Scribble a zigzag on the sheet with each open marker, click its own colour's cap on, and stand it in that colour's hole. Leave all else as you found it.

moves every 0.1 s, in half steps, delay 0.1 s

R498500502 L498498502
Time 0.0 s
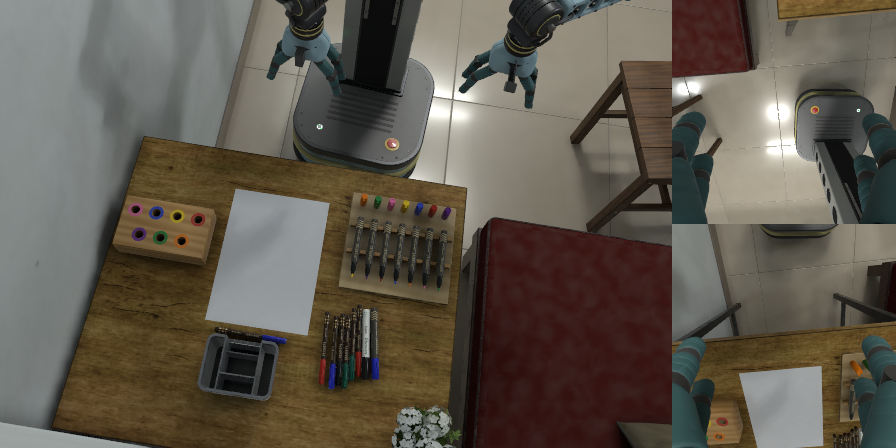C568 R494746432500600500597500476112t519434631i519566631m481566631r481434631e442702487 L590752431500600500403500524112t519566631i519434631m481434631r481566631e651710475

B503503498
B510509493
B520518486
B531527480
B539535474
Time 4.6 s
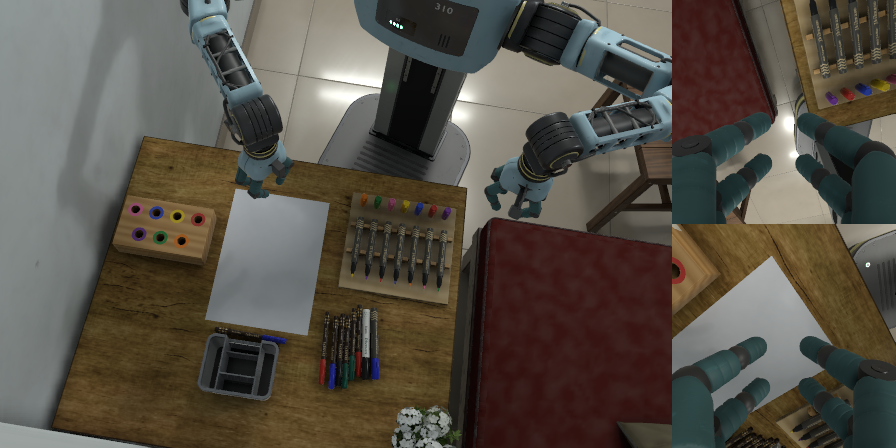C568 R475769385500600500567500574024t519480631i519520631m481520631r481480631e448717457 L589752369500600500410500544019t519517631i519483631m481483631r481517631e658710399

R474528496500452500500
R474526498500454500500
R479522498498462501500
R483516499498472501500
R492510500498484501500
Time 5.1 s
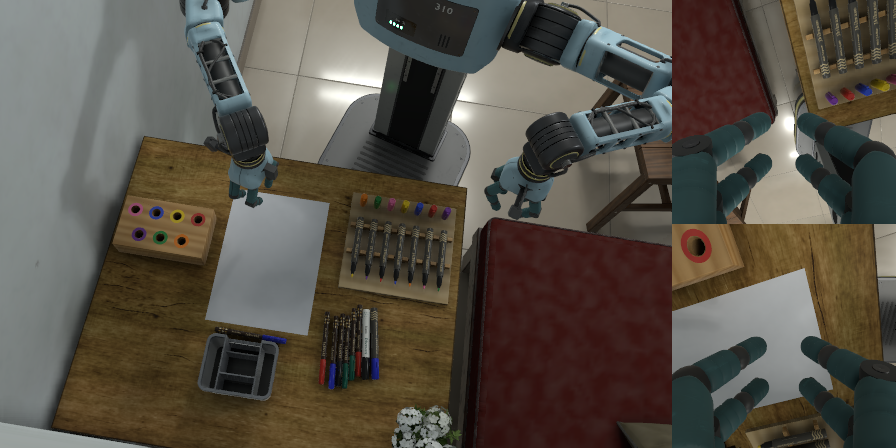C568 R469774384500600500540500592024t519480631i519520631m481520631r481480631e448719457 L589752369500600500410500544019t519517631i519483631m481483631r481517631e658710399

hold
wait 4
R499498504 L499498504
R499496504
hold
hold
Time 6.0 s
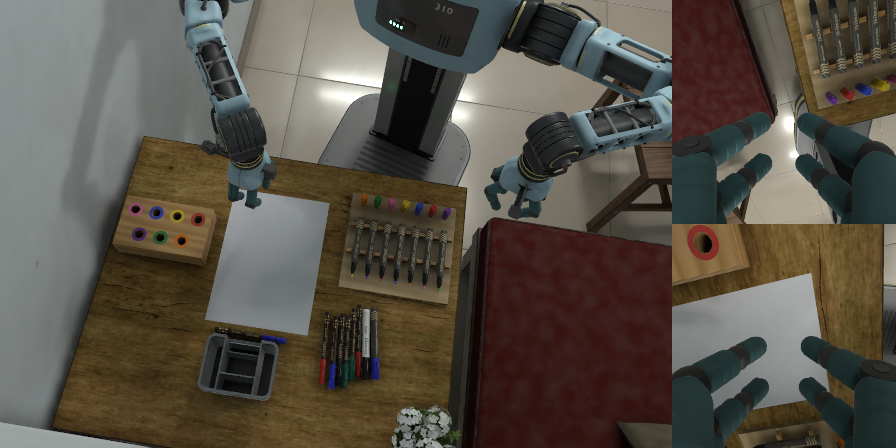C568 R469775384500600500536500593024t519480631i519520631m481520631r481480631e447720458 L589752369500600500410500544019t519517631i519483631m481483631r481517631e658710399

hold
hold
L497500499498502501500
L493506490493508504500
L484514476487516510500
L474524458478526517500
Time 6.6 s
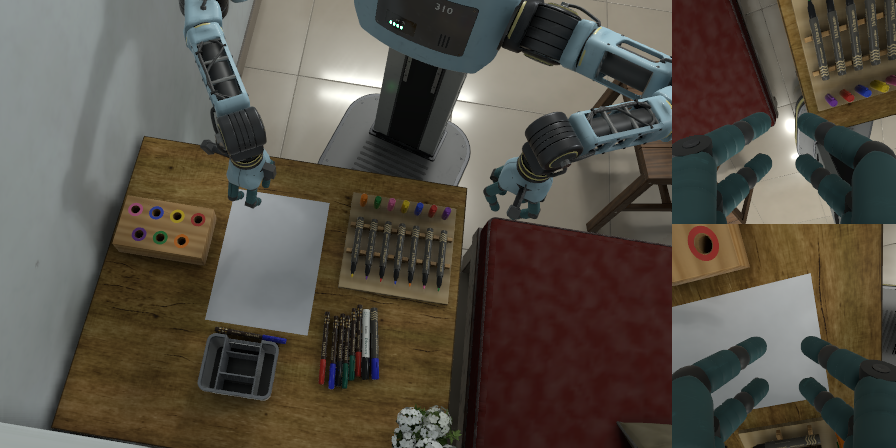C568 R469775384500600500536500593024t519480631i519520631m481520631r481480631e447720458 L588752368499600498411500546019t519517631i519483631m481483631r481517631e658710399

L463532440467538521500
L453534423455550524500e507516502
L445532410441564525500e510518505
L439526404427578523500e513522507
L432516402411592517500e515530508
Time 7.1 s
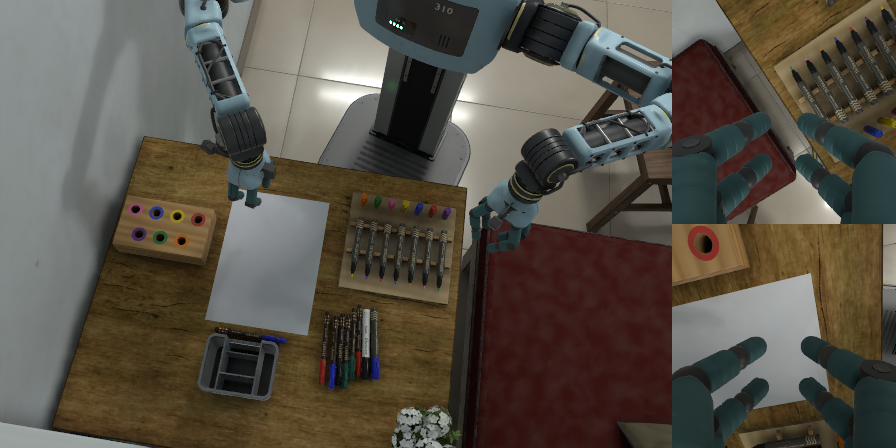C568 R469775384500600500536500593024t519480631i519520631m481520631r481480631e447720458 L579759352480595475430504572019t519517631i519483631m481483631r481517631e659713399

L425498406394606510500e513534507
L414474418374618497500e513530507
L402446440350628484500e507524502
L390426478329638469500e501518497
L383424528311644458500e496514493
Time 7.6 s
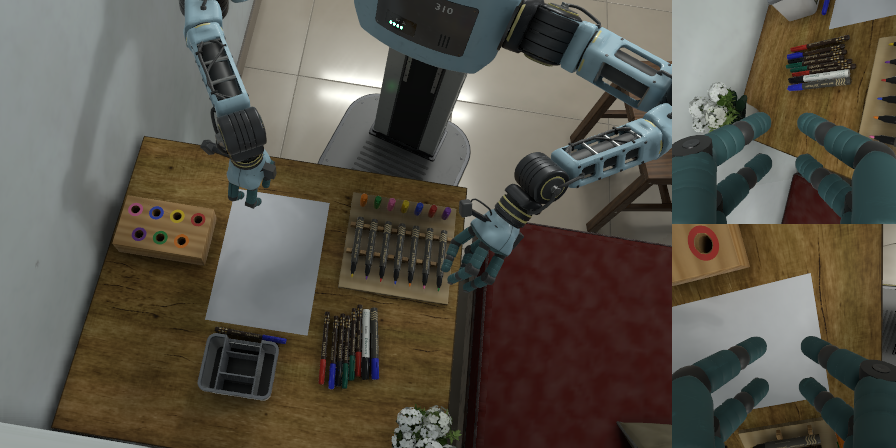C568 R469775384500600500536500593024t519480631i519520631m481520631r481480631e447720458 L561755333443557441497570571019t519517631i519483631m481483631r481517631e661718400

L388436579300646451500
L406458615295644448500
L433484630295636447500
L465510622298626450500
L495540604307618451500
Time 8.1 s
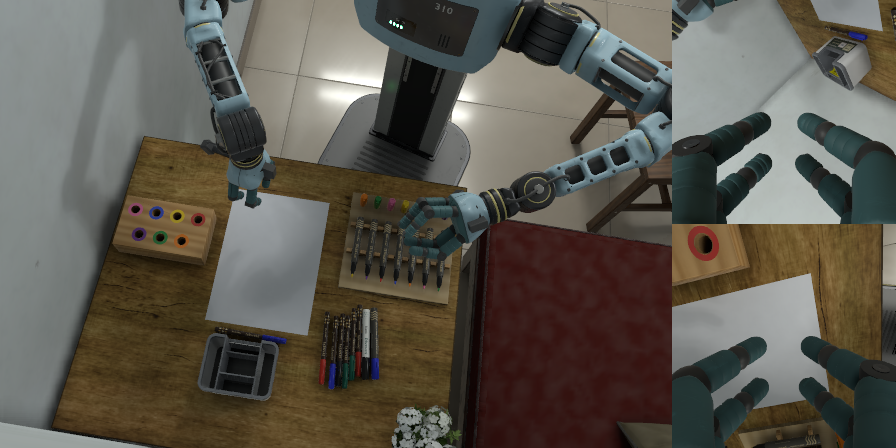C568 R469775384500600500536500593024t519480631i519520631m481520631r481480631e447720458 L540744350405517475530560426019t519517631i519483631m481483631r481517631e660720399

L522570579319614450500e488502487
L546594555333612447500e488500487
L567610527349608444500e485500486
L582612502366602441500e485498486
L595606481385594441500
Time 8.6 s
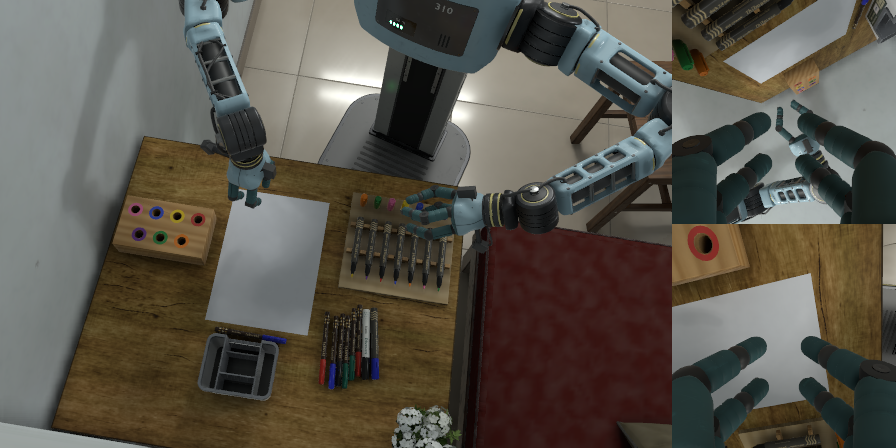C568 R469775384500600500536500593024t519480631i519520631m481520631r481480631e447720458 L547761364414550515458449425019t519517631i519483631m481483631r481517631e658720397

L598592465404584442500
L598576457422572445500
L588556454438560448500e488498489
L575540458453548456500
L559526467466536465500
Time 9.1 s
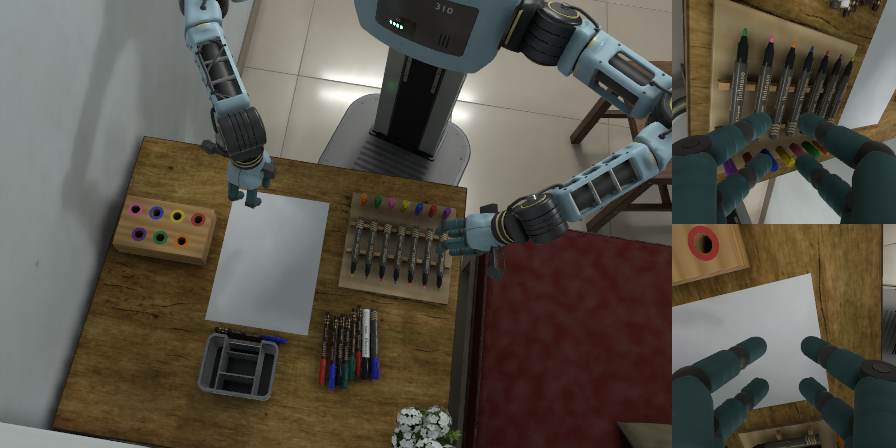C568 R469775384500600500536500593024t519480631i519520631m481520631r481480631e447720458 L567779357450586511414450497019t519517631i519483631m481483631r481517631e656720395

L539514477478522477500
L520506490490512487500
hold
L503500501
hold
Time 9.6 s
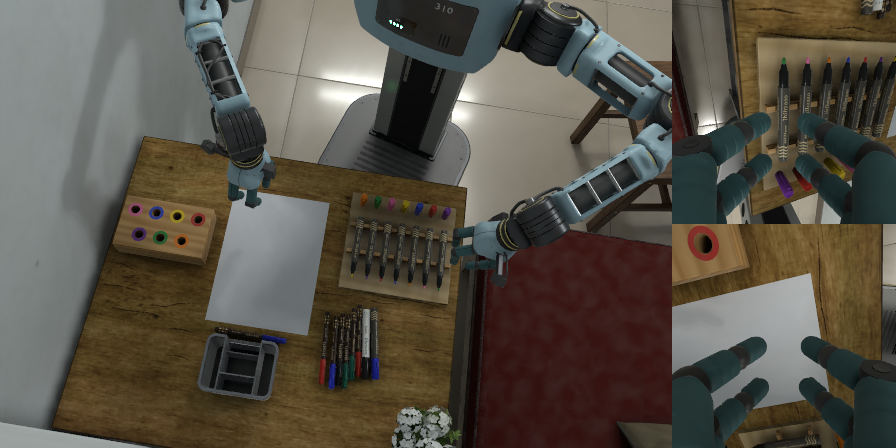C568 R469775384500600500536500593024t519480631i519520631m481520631r481480631e447720458 L574781353463593506408462514019t519517631i519483631m481483631r481517631e656720395

hold
L499502503t500498499i500503499m500503499r500497499
L495508504t500495498i500509497m500509497r500491497
L490518503t500498500i500504499m500504499r500496499
L489526504t500501501i500498501m500498501r500502501
L489530504
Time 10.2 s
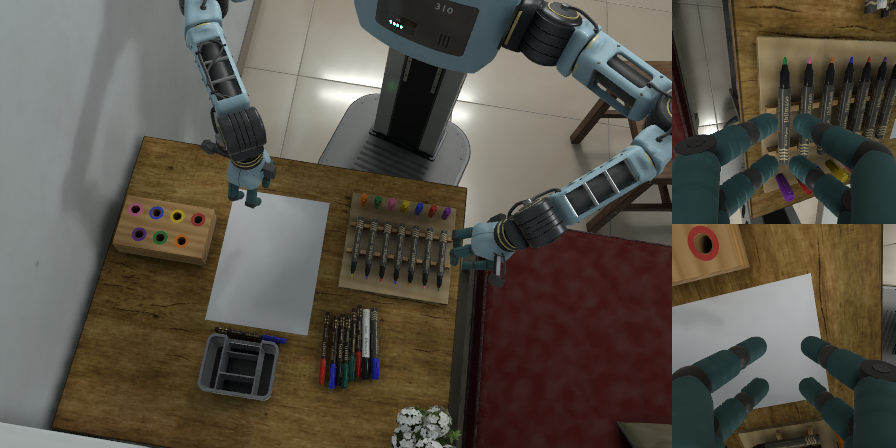C568 R469775384500600500536500593024t519480631i519520631m481520631r481480631e447720458 L573784353463593506408463514011t519515630i519488629m481488629r481512629e655720394

L487532504
L487532504
L487532504498500501500
L487534504
L487536504
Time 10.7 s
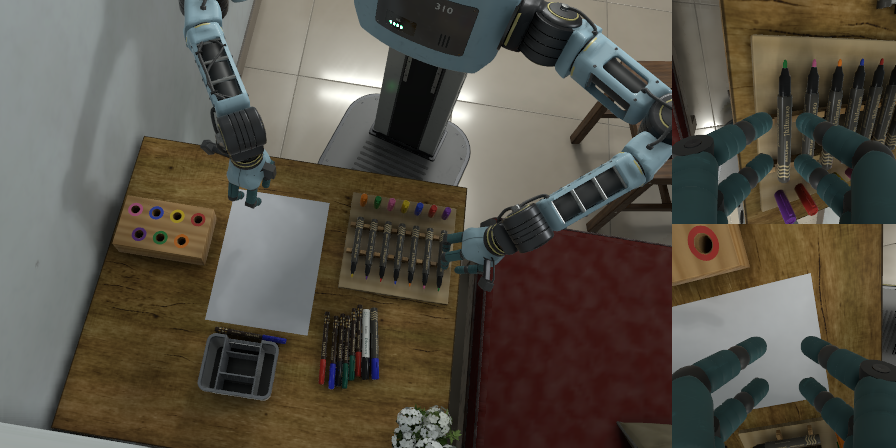C568 R469775384500600500536500593024t519480631i519520631m481520631r481480631e447720458 L570791354463593506408463514017t519516631i519484631m481484631r481516631e653721392

L485538505
L485538505
L487530506
L491520505
L495510504
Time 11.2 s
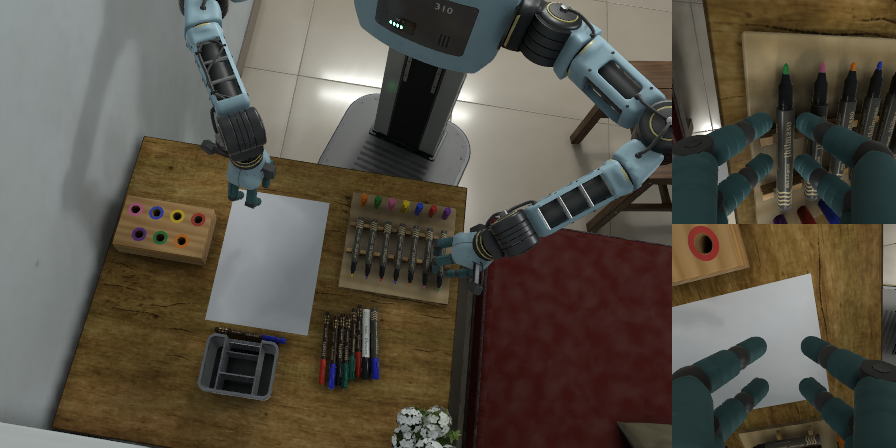C568 R469775384500600500536500593024t519480631i519520631m481520631r481480631e447720458 L567798354463593506408463515017t519516631i519484631m481484631r481516631e649722389

hold
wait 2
Lt500495500i500505500m500505500r500495500
hold
Lt500495500i500505500m500505500r500495500
Lt500492497i500512495m500512495r500488495
